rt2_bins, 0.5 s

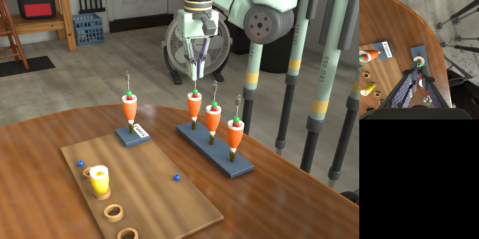R 495 11 945, 0 0 -100, -95 32 0, 9. Base. Camera 1004 630 1258, -52 -70 -49, -80 59 1

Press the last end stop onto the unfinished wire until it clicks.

0 127 128 133 127 127 128 198 128 128 128
